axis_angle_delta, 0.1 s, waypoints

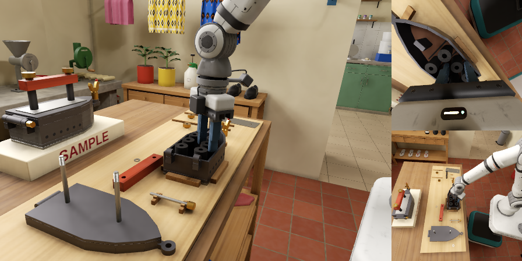R 498 60 903, 2 0 -100, -93 36 -2, 36. Camera 175 529 1139, 57 -75 -34, -78 -62 5

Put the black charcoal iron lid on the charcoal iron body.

position: -0.1 0.1 0.9
